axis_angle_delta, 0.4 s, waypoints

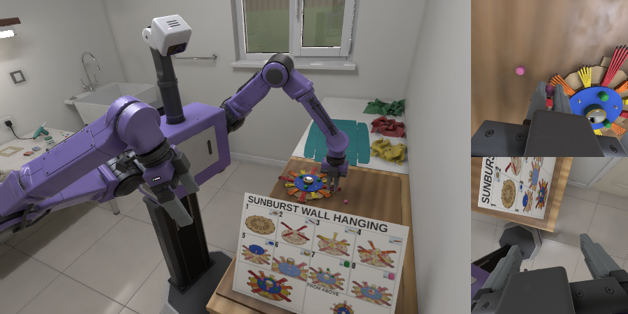R 396 -244 405, 24 20 -95, 64 -77 0, 94. L 469 380 78, 0 0 -100, -97 -26 0, 15. Base. Camera 801 -499 791, -60 61 -52, 75 65 -9

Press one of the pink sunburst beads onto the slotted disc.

right position: 0.0 0.0 0.0
left position: -10.6 5.7 0.0; rotation: 0.03 0.53 -0.85 0.6; gripper: 0.0
base: 0.0 0.0 0.0
